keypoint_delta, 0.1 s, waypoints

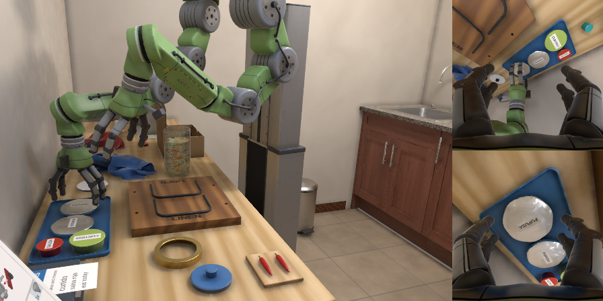R -415 413 923, 0 100 0, 98 0 -19, 110, tips 18 -63 147, 18 63 147, -18 63 147, -18 -63 147. L -253 228 815, -32 94 14, -39 1 -92, 111, tips 18 64 147, 18 -63 147, -18 -63 147, -18 63 147. Base. Camera 460, 1 28 96, 100 -2 0

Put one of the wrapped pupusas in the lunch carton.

R501529502494500493505500503t500500500i500500500m500500500r500500500 L500500500498500496501500505t500500500i500500500m500500500r500500500 B500500500
